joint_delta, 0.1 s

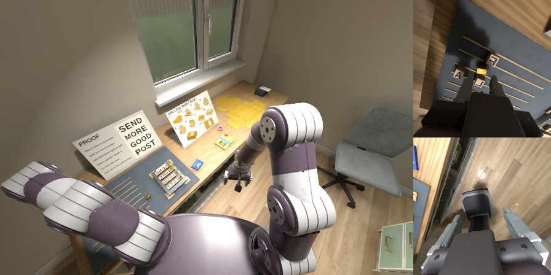R joints -15 23 12 132 0 14 15, 329 -117 179, 0 0 -100, 0 -100 0, 94. L joints 74 45 34 70 0 32 -8, 187 615 71, 0 -1 -100, 91 -41 0, 38. Torso joints 757. Base. Camera 20 9 852, 67 5 -74, 8 -100 0

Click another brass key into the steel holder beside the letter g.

R500500500500500500501500 L502519505491500485499500 B500500500
